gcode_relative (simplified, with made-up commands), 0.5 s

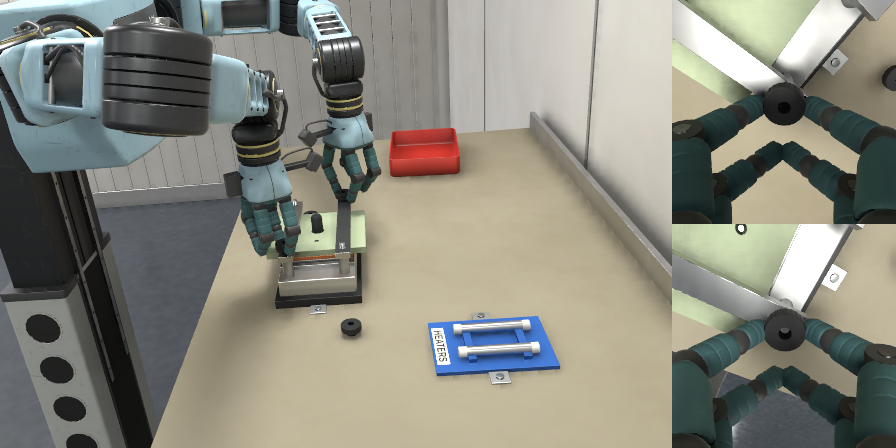R 294 -137 98, 0 0 -100, 46 -89 0, 21, tips 19 -18 130, 19 20 131, -19 4 126, -19 -6 126. L 408 60 97, 0 0 -100, -61 79 0, 22, tips 18 19 131, 19 -19 131, -19 -7 127, -19 5 127. Base. Camera 459 -1001 530, -7 90 -42, 99 4 -9

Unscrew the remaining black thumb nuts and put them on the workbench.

T1 G91 G1 X18.7 Y-6.0 Z0.4 A0.3 B-0.1 C63.8 S6.7
T1 M100 (thumb) 0.0 -4.2 2.1
T1 M100 (index) 0.0 6.2 4.2
T1 M100 (middle) 0.0 5.2 4.1
T1 M100 (ring) 0.0 -5.7 3.9
T2 G91 G1 X-19.3 Y2.6 Z0.5 A0.1 B-0.1 C63.5 S7.1
T2 M100 (thumb) 0.1 -2.9 -0.9
T2 M100 (index) 0.0 3.1 -2.0
T2 M100 (middle) 0.0 3.3 -1.6
T2 M100 (ring) 0.0 -3.9 -2.6
